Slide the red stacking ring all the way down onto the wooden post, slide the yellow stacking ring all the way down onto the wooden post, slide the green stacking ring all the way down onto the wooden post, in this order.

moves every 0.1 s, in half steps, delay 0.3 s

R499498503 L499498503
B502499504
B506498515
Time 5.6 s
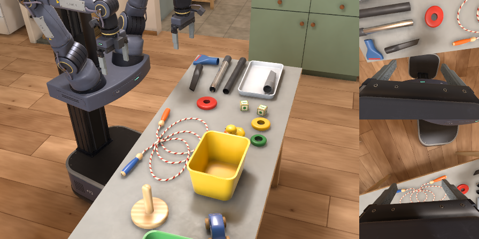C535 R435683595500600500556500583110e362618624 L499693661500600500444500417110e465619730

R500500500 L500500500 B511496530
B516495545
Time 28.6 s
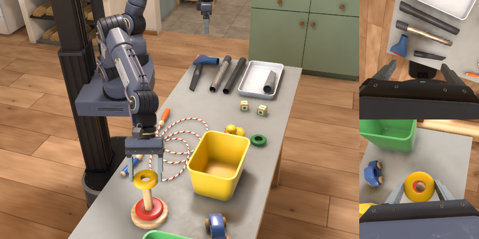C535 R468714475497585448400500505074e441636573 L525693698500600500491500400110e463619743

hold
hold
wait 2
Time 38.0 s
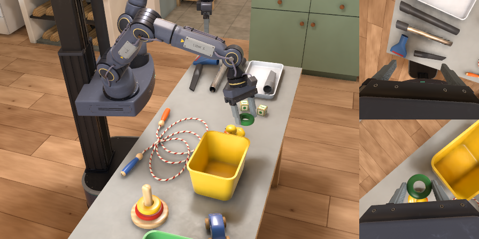C535 R550714545519594470416500445061e468639586 L525693698500600500491500400110e463619743

R413500428500518500500
R413500428500518500500
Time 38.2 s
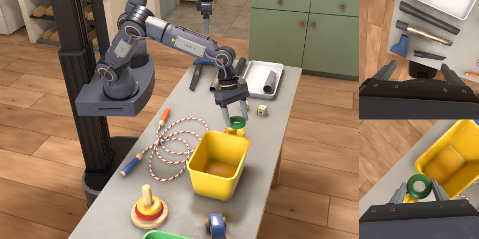C535 R541713538517594469412500452061e462636585 L525693698500600500491500400110e463619743

R413500428500520500500
R410500427498520501500
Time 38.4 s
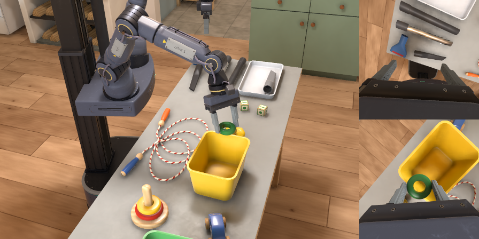C535 R531713530515594468409500458061e457634583 L525693698500600500491500400110e463619743

R414500430498518501500
R411498429500518500500
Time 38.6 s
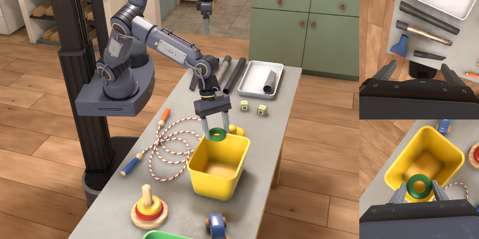C535 R522713522513594467407501464061e453633582 L525693698500600500491500400110e463619743

R410498427500520500500
R413500428500520500500
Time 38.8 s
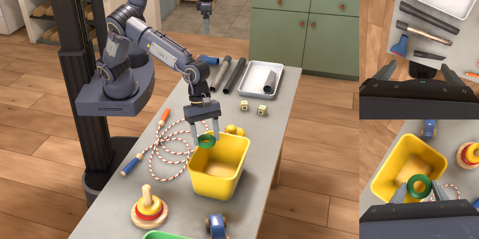C535 R513713514511593466404500471061e450633581 L525693698500600500491500400110e463619743

R414500430500518500500
R414500430498518501500
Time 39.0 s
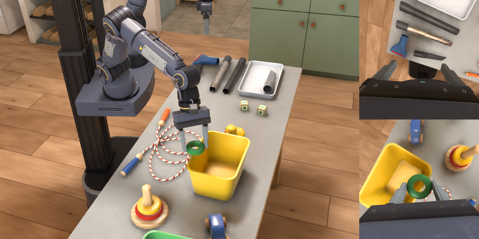C535 R504713506508594466403500478061e447633580 L525693698500600500491500400110e463619743

R413500428498518501500
R416500429500518500500
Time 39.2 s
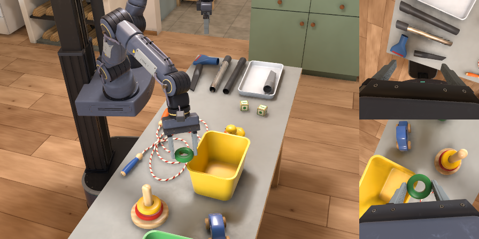C535 R495714499506594465401500485061e445634578 L525693698500600500491500400110e463619743

R421498436500516500500
R432498446500514500500
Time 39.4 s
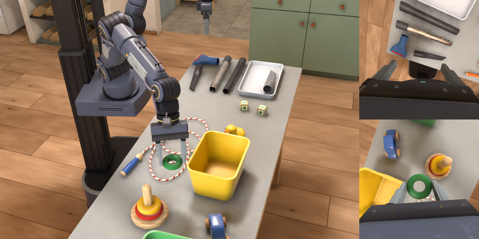C535 R486714491503594465400500491061e443635575 L525693698500600500491500400110e463619742

R452498464498512501500
R469498478
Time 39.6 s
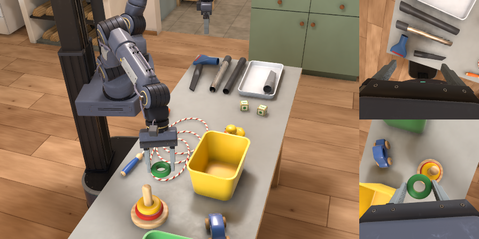C535 R477714483501594465400500498061e442637572 L525693698500600500491500400110e463619742

hold
hold
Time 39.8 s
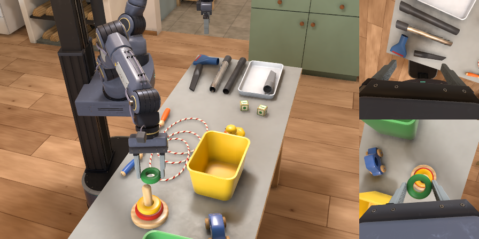C535 R470714478499594465400500502061e441640569 L525693698500600500491500400110e463619743

hold
R498496501
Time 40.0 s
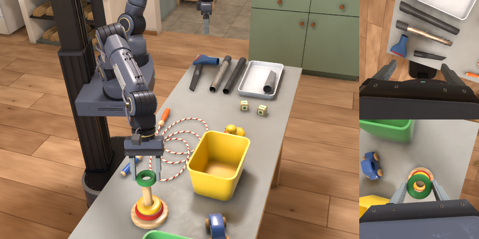C535 R468714476498594465400500504061e441641568 L525693698500600500491500400110e463619743

hold
R498500501
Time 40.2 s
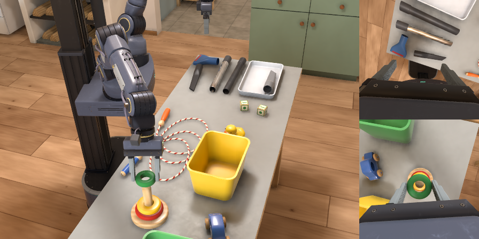C535 R468714476498594465400500504061e440641568 L525693698500600500491500400110e463619743

R498508501501502497500
R497520499
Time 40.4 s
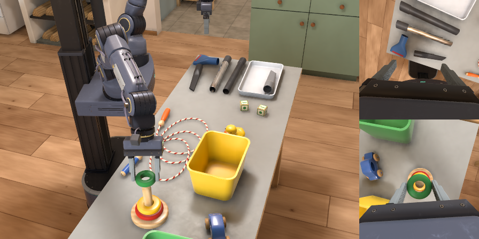C535 R468714476498593465400500504061e440641568 L525693698500600500491500400110e463619743

R497532497
R497540499
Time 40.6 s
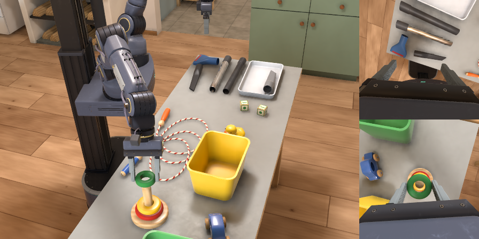C535 R468715476498594465400500504061e440642568 L525693698500600500491500400110e463619742

R498546501
R499548503
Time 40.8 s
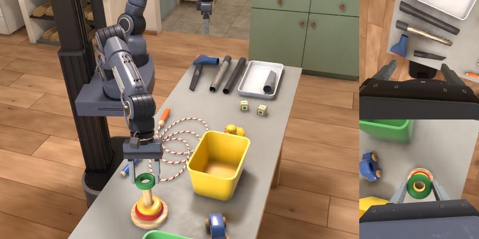C535 R468717475499594465400501505061e440642567 L525693698500600500491500400110e463619742

R499554503
R498560501
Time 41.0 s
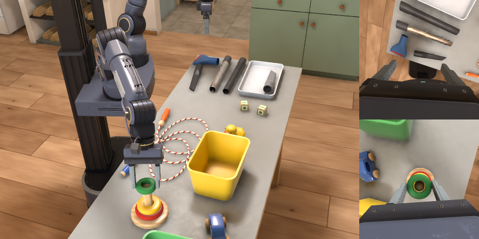C535 R468722475499594465400501505061e441644566 L525693698500600500491500400110e463619742

R498550501
R499530503
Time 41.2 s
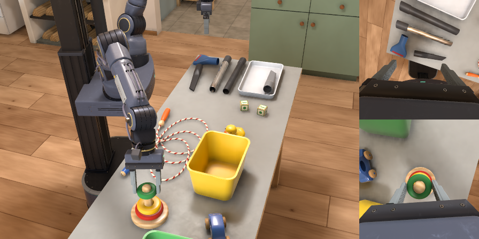C535 R468728475499594465400501505061e441645565 L525693698500600500491500400110e463619742

R497510503
hold
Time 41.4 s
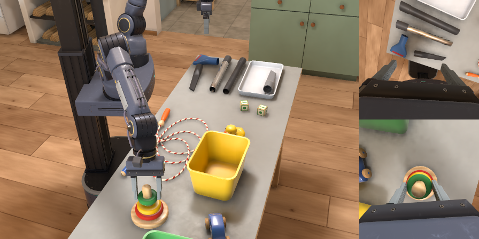C535 R468735475499594465400501505061e442648563 L525693698500600500491500400110e463619743

hold
hold
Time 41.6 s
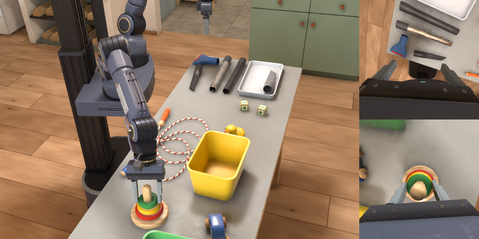C535 R468737475499594465400501505061e442649562 L525693698500600500491500400110e463619743

R499498503500500500521
hold
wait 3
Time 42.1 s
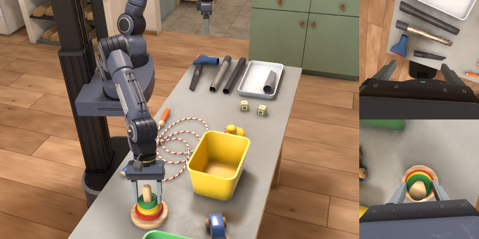C535 R467737475499594465400501505061e442649562 L525693698500600500491500400110e463619743

hold
hold
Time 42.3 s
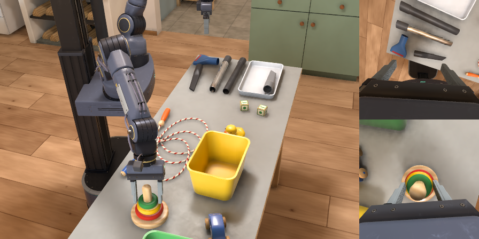C535 R467737475499594465400501505074e442649562 L525693698500600500491500400110e463619743

R500490504
R500480511
R499462522
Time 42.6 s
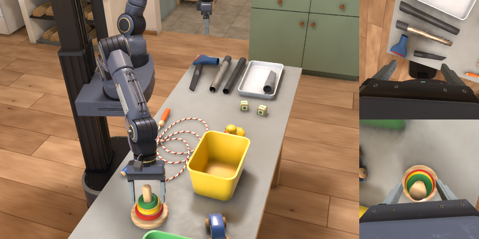C535 R467737475499594465400501505082e442649562 L525693698500600500491500400110e463619742

R498446531
R500428541
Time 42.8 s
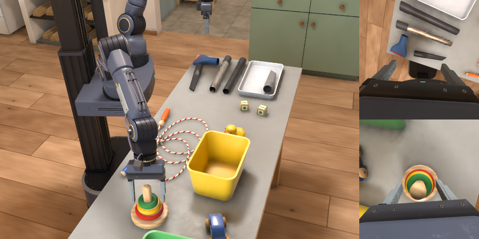C535 R468736476499594465400501505082e442649562 L525693698500600500491500400110e463619743

R501418549
R500414552
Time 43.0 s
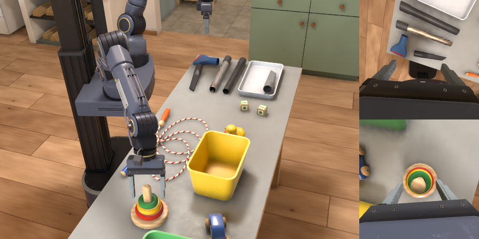C535 R468732478499594465400501505082e442646564 L525693698500600500491500400110e463619743

R500416550
R501426543
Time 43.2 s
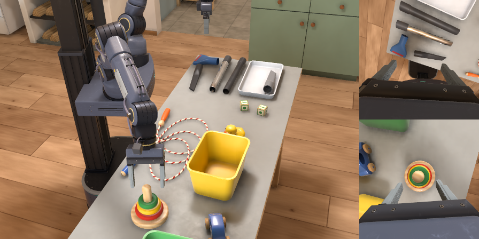C535 R468724483499594465400501505082e440641569 L525693698500600500491500400110e463619743

R501438539
R500454526
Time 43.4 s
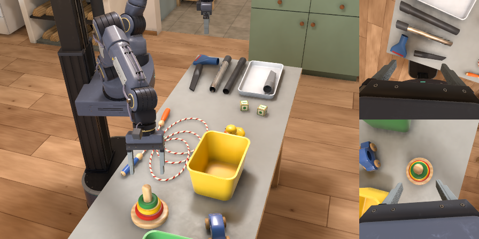C535 R468715488499594465400501505082e438635574 L525693698500600500491500400110e463619742

R499472518
R499486509
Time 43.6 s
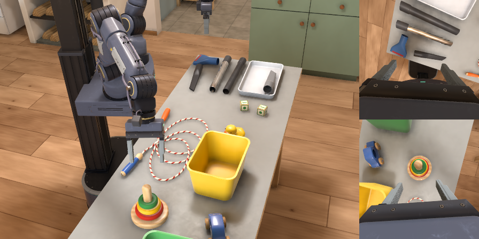C535 R468708492499594465400501505082e436630579 L525693698500600500491500400110e463619742

R498494505
hold
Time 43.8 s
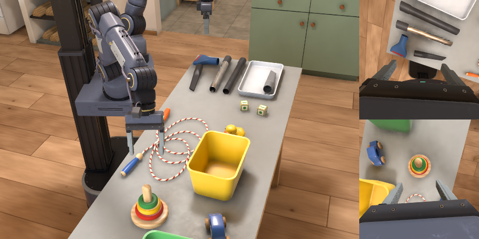C535 R469704494499594465400501505082e435628582 L525693698500600500491500400110e463619742

hold
hold
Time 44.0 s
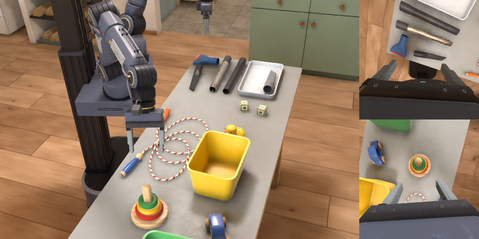C535 R469703495499594465400501505082e434627583 L525693698500600500491500400110e463619742

hold
hold
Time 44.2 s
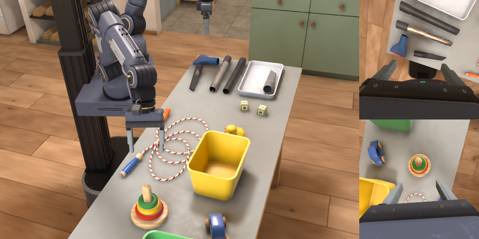C535 R469703495499594465400501505082e434627583 L525693698500600500491500400110e463619742

R498498501
hold
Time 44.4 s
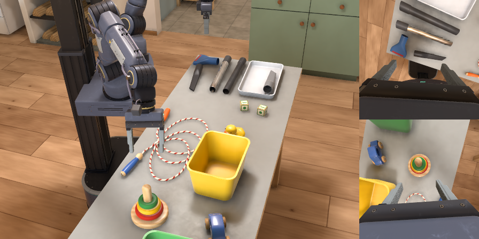C535 R469703495499594465400501505082e434627583 L525693698500600500491500400110e463619742

hold
hold
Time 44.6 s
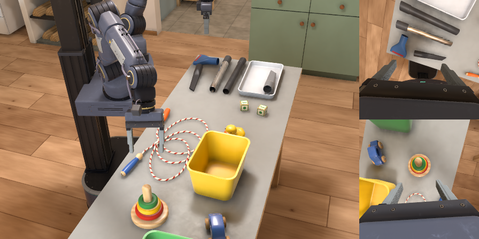C535 R468703495499594465400501505082e434627583 L525693698500600500491500400110e463619742

hold
hold
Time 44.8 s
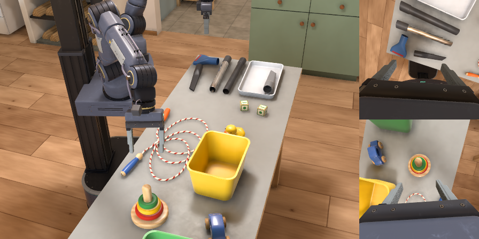C535 R469703495499594465400501505082e434628583 L525693698500600500491500400110e463619742

done
